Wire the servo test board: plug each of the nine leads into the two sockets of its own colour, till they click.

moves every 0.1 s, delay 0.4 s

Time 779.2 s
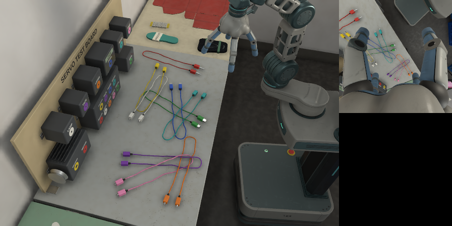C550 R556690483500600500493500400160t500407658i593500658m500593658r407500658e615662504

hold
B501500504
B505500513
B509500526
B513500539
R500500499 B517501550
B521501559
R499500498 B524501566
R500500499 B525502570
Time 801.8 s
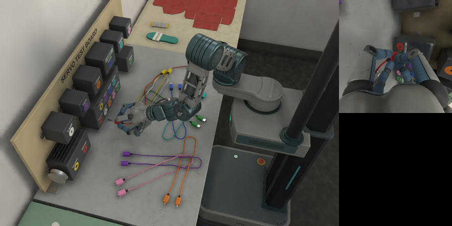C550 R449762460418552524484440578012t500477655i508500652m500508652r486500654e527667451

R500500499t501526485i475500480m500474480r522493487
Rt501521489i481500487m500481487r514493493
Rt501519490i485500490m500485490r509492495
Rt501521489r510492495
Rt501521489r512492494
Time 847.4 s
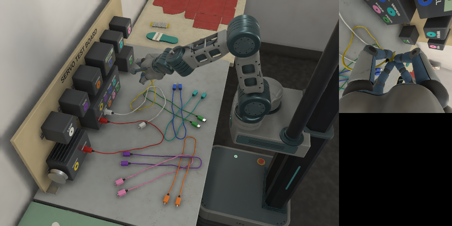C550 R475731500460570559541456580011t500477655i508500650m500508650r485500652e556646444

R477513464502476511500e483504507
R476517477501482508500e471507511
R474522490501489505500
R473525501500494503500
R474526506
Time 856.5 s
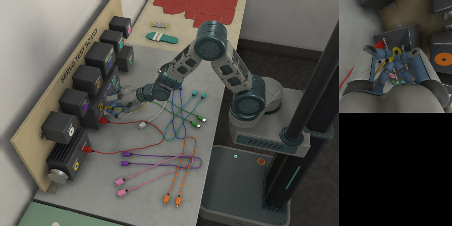C550 R439750471416551516492458590012t500477655i509500650m500508650r485500652e532656453

R493499502t501522488i480500486m500481486r524496485
R493500503t501526485i475500481m500476481r528496480
Rt501529482i472500477m500473477r532497476
Rt501531479i469500472m500469472r536497471
Rt501533478i467500469m500468470r537497469
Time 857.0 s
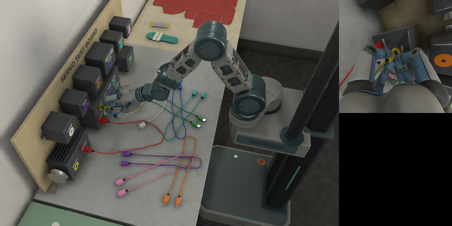C550 R438750471416552516491458590013t500476655i510500651m500509650r485500652e532656453

R494499502r537497469
R498499501t501532479r537497469
R501500500t501532479r537497469
R503500500501500504500t501532479r537497469
R504499499502499507500t501532478r537497469
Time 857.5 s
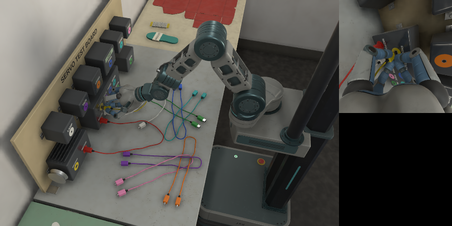C550 R438750471416552516491458590011t500477654i509500650m500507650r485500652e532656453

R502500498502499506500t501529482i472500476m500473476r532496475
Rt501524486i477500482m500479483r526496482
R498500500t501519490i484500488m500485489r519496488
R497499501t501515493i491500494m500492495r512495494
R496500501t501515493r512495494
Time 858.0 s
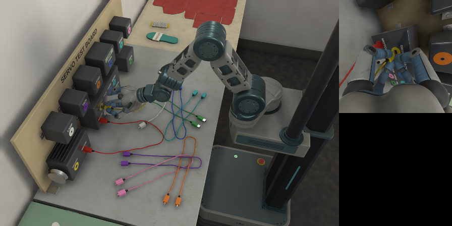C550 R439750471413547516493456590011t500477655i509500650m500507650r486500652e531657453

R496500501t501515493i490500494r512495494
R496500501t501516493r513495493
R495499502t501517492i487500492m500488492r516495491
Rt501521489i482500488m500483488r521495487
R497500502t501524486i477500483m500479484r526496482
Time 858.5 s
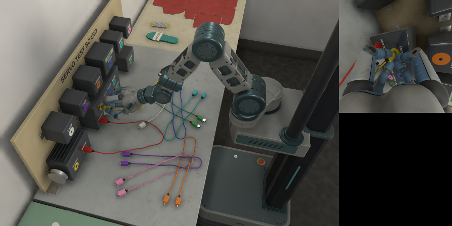C550 R438750470412545516494455589013t500476655i510500651m500509650r484500653e530658453

Rt501528483i473500479m500475479r530496478
Rt501531480i470500474m500471475r533496474
Rt501534477i467500469m500468470r536496470
Rt501533478r536496470
R498499501t501533478m500469471r535496470
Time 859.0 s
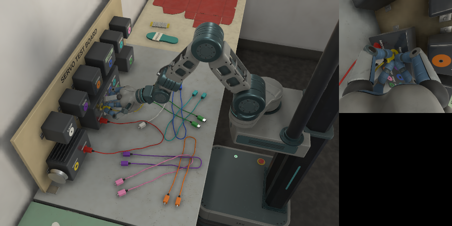C550 R437750471412545516493455589013t500476655i509500651m500508650r486500652e530658453

Rt501533478i467500470r535496471
R499500501499500501500t501533478r535496471
R500500501496500502500t501533478r535496471
R501500502494501502500t501533478r535496471
R504500500495501501500t501533478r534496471
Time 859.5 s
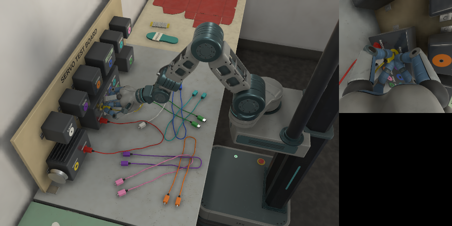C550 R437750471412545516494455589012t500476655i509500650m500507649r486500652e530658453

R506500499t501533478r534496472
R506500498t501531479i470500473m500471474r531495475
R506500498t501527484i475500480m500477481r525495482
R509500498t501522488i482500487m500483488r518494489
R510500498t501517492i489500493m500490494r510494495
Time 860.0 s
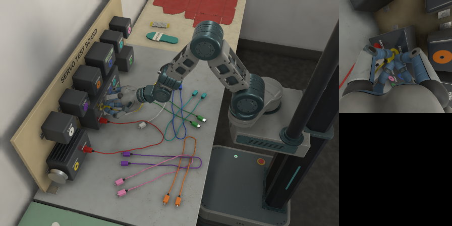C550 R437750471412545514495461592012t500476655i509500650m500507649r487500652e530658455

R507500498t501517492i490500494m500492495r509494496
Rt501517492r509494495
Rt501517491m500491494r510494494
Rt501517491r511494494
Rt501517492r512494494
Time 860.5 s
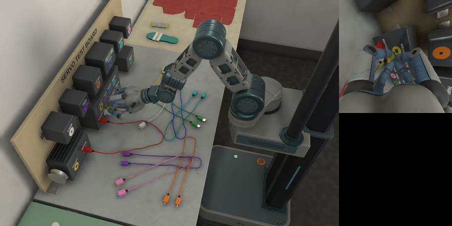C550 R442750470412545514495461592013t500476655i510500651m500508650r485500653e532656455

Rt501517492r512494494
Rt501517492r512494493
R500500501t501516492r512494493
Rt501516492r512494493
Rt501516492r512494493
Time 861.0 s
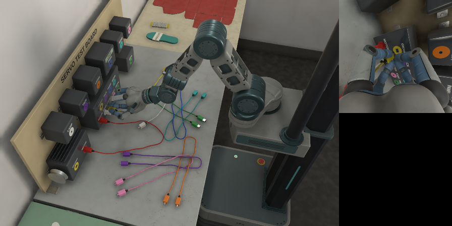C550 R442750470412545514495461592013t500477655i510500651m500509650r484500653e532656455

Rt501516492r512494494
Rt501516492r512494494
Rt501516492r512494494
Rt501516492r513494494
Rt501516492r513494494
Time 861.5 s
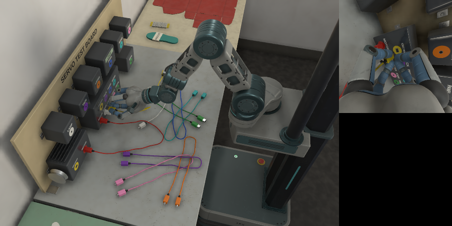C550 R442750470412545514495461592013t500477655i510500651m500509650r484500653e532656455

Rt501516492r513494493
Rt501516492r513494493
Rt501516492r513494493
Rt501516492r513494493
Rt501516492r513494493
Rt501516492r513494493
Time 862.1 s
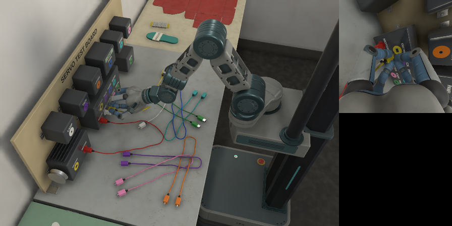C550 R442750470412545514495461592013t500477655i510500651m500509650r483500653e532656455

Rt501516492r513494493
Rt501516492r513494493
Rt501516492r513494493
Rt501516492r513494493
Rt501516492r513494493
Rt501516492r513494493
Rt501516492r513494493
Rt501516492r513494493
Rt501516492r513494493
Rt501516492r513494493
Rt501516492r513494493
Rt501516492r513494493
Rt501516492r513494493
Rt501516492r513494493
Rt501516492r513494493
Rt501516492r513494493
Rt501516492r514494493
Rt501516492r514494492
Rt501516492r514494492
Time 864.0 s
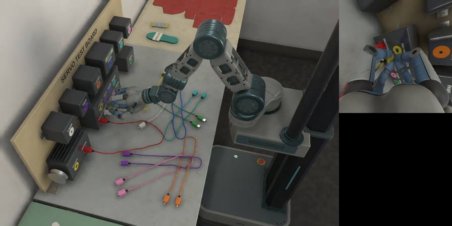C550 R442750470412545514495461592013t500477655i510500651m500509650r483500653e532656455

R508498497t501516492r514494492
R519496494500499500500t501516492r513494493
R525498492500493496500t501516492r513494493e517489508
R523502491501486491500t501517492i487500492m500489493r515494492e517489517
R518506492502479488500t501521488i482500487m500483488r521494487e515494522
R515509490503474486500t501525486i477500483m500479484r526495483
R514509489505470487500t501528483i473500478m500475479r530495478
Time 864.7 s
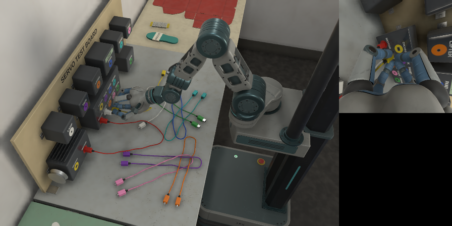C550 R449749467412547511491461592013t500477655i510500651m500509650r484500653e536654455

R515510489506467489500t501531480i470500474m500472475r534495474
R517510488507466494500t501534477i467500469m500468471r536496470
R519509487507466498500t501533478m500469471r535495471
R521510487505465502500t501533477r535495471
R521512487503465506500t501533478r534495472
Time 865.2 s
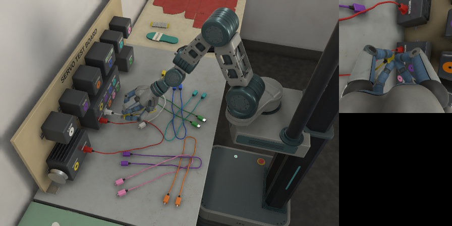C550 R457754462426564482448462577012t500477655i509500651m500507650r486500652e540652464

R521514490499467509500t501533478r534495472
R521516491496468511500r537500468
R519516493494471511500
R517516494493476510500
R513515495494482507500
